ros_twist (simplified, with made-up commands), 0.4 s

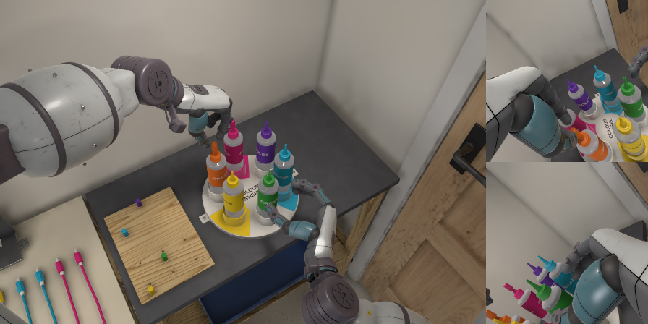R 579 45 963, 83 51 -20, 52 -85 0, 63, tips 21 16 153, 34 99 154, 9 99 154. L 720 184 1048, -2 -1 -100, -50 87 0, 4, tips 21 -41 153, 24 -76 155, 9 -55 93. Base. Camera 129 215 1757, 58 -10 -81, -18 -98 -1

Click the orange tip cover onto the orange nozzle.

right_twist: {linear: {x: 0.000, y: 0.000, z: 0.000}, angular: {x: 0.00, y: 0.00, z: 0.00}}
right_gripper: {position: 0.063}
right_thumb: {thumb_x: 0.000, thumb_y: 0.000, thumb_z: 0.000}
right_index: {index_x: 0.000, index_y: 0.000, index_z: 0.000}
right_middle: {middle_x: 0.000, middle_y: 0.000, middle_z: 0.000}
left_twist: {linear: {x: 0.000, y: 0.000, z: 0.002}, angular: {x: 0.00, y: 0.00, z: 0.00}}
left_gripper: {position: 0.000}
left_thumb: {thumb_x: 0.000, thumb_y: -0.007, thumb_z: 0.000}
left_index: {index_x: 0.003, index_y: 0.020, index_z: 0.002}
left_middle: {middle_x: 0.000, middle_y: 0.000, middle_z: 0.000}
cmd_vel: {linear: {x: 0.000, y: 0.000}, angular: {z: 0.000}}
